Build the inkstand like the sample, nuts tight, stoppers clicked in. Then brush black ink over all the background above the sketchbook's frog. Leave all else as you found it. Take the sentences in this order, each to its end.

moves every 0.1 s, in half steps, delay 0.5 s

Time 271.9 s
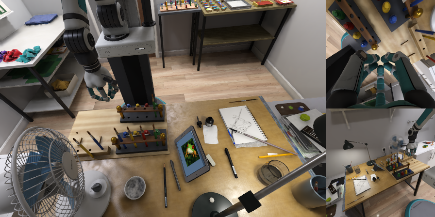C550 R434612368500600500400500495010t500485643i511496641m507510641r493509641l489496641e431481444

R424498439500476500500
R424500439500476500500
R424502440498478501500
R424502440498480501500
R429504444498484501500
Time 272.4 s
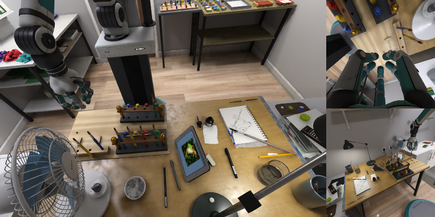C550 R413604351501600500404501472027t500478647i520493646m513517647r488517646l480493646e425485435

R438506449499486502500
R454508464499490502500
R471512479498496499500
R486518490498498499500
R496520499
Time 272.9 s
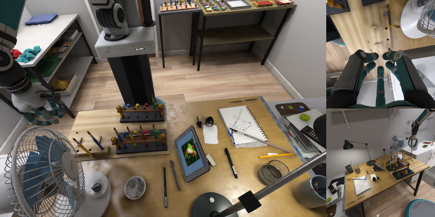C550 R392605334501600501412501452027t500479647i520493646m513517647r487517646l480493646e416495420

R501512502
R501502502
hold
hold
hold
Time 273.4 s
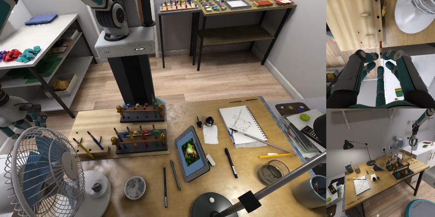C550 R381608324501600500417501445027t500479647i520493646m513517647r487517646l480493646e410503412

hold
R501498502
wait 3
R501512502
R501526502
R499536502
R499542502
R499544502
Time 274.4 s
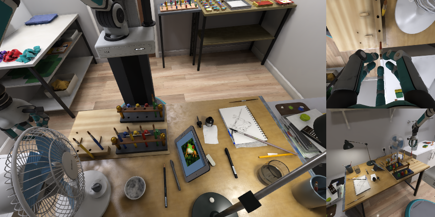C550 R381610324500600500417500445027t500479647i520493646m513517647r487517646l480493646e410504412

R501544502
R501540502
R499534502
R499526502
R499520502
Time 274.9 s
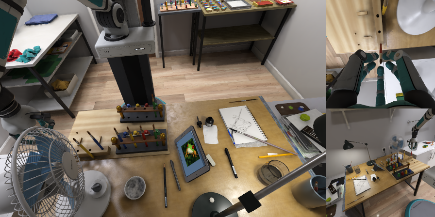C550 R381619324500600500417500445027t500479647i520493646m513517647r487517646l480493646e409506409

R501516502
R500514500
R500508500
hold
hold
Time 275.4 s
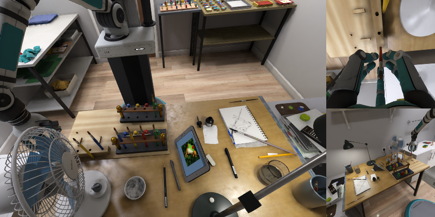C550 R381629324500600500417500445027t500479647i520493646m513517647r487517646l480493646e408511406

Rt500502500i499500501m499498500r501499501l501500501
Rt500505500i496501501m497496500r502497501l504501501
Rt500505500i495502500m497495500r503496500l505502500
Rt500505500i494502500m496495500r504495500l506502500
Rt500505499i494502499m496495499r504495499l506502499
Rt500505500i494502500m496495500r503495500l506502500
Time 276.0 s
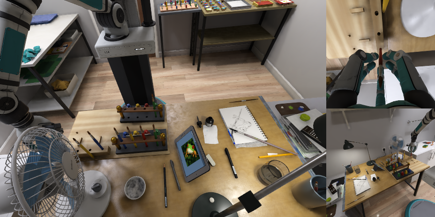C550 R381632324500600500417500445027t500479647i520493646m513517647r487517646l480493646e408513405

Rt500505500i494502500m496495500r503495500l506502500
Rt500504500i495502500m497496500r503496500l506502500
Rt500502500i493502500m499499499r504495499l502501499
Rt500500499i491503501r501499499
Rt500509495i487504492m491488492r508489492l514504492
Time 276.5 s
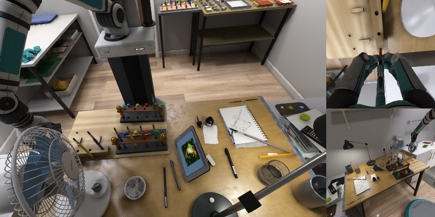C550 R381632324500600500417500445012t500486646i514495647m508511647r492512647l486496647e408513405

Rt500517490i477508481m485480484r514481484l524508484
Rt500519488i473509475m484478481r516478481l527509480
Rt500515491i477507481m487482486r513482486l522508485
Ri478507483l522507485
hold
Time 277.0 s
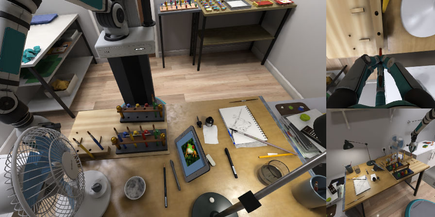C550 R381632324500600500417500445008t500488647i510497651m507510648r493510648l488496648e408512405

hold
R499480502
R501460502
R503436503500498500500
R508418507500494500500
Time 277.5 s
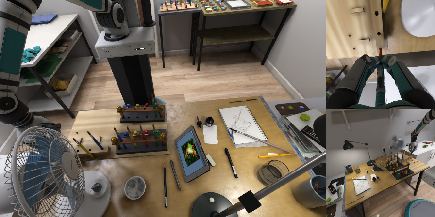C550 R381632324500600500417500445004t500490646i510497648m506508647r494508647l490497647e408513405

R528414518500484500500
R553424532500476500500
R573442542500472500500
R584460547502470501500t500516490i475508480m485480483r515480483l524508483
R586476550502466501500t500518488i473509478m483478481r516478480l527509480
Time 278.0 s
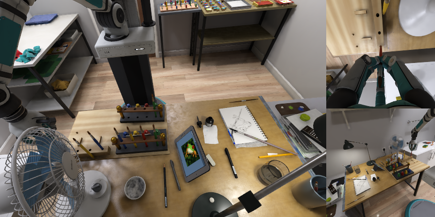C550 R382622324500600500417500444004t500490646i509497648m506508647r494508647l490497647e409509407

R586486550501464498500t500520487i471510476m482477479r518477478l529510478
R584492549501464498500
R580494546500464500500
R579496544500464500500l528509478
R578498546502464499500
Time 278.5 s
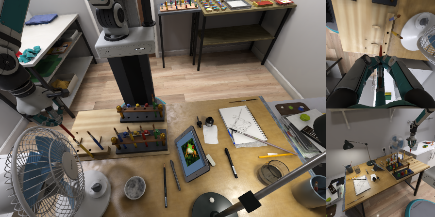C550 R400606334499600500434499425004t500490646i509497648m506508647r494508647l490497647e418495420

R577500545502464499500
R577498545501464498500
R580498548501464498500
R584498549500464500500
R586500550500466500500
